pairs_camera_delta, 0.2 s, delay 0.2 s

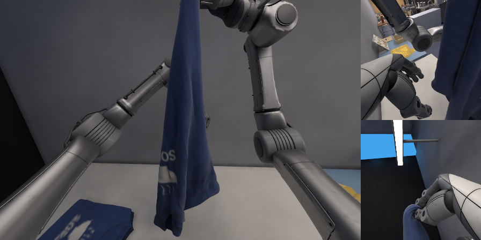R 21 -288 288, -91 30 -30, -39 -86 33, 0, tips 17 39 135, 25 54 136, 9 57 138, -11 52 132. L 46 30 493, -7 100 1, -98 -7 19, 64, tips 12 -11 134, 25 -91 136, 6 -92 135, -11 -92 131. Base. Head 0 20. Camera 684, 0 -94 -35

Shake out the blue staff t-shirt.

R: position x=+0 y=+0 z=+0 rotation rx=-0.1 ry=+0.0 rz=-0.1 thumb thumb_x=+6 thumb_y=+43 thumb_z=-22 index index_x=-6 index_y=-23 index_z=-12 middle middle_x=-4 middle_y=-17 middle_z=-9 ring ring_x=+0 ring_y=+0 ring_z=+0 | L: position x=-2 y=+9 z=-12 grip=-1 thumb thumb_x=-1 thumb_y=-1 thumb_z=+0 index index_x=+0 index_y=+0 index_z=+0 middle middle_x=+0 middle_y=-1 middle_z=+0 ring ring_x=+0 ring_y=+0 ring_z=+0 | head pan=-0.1 tilt=+0.0
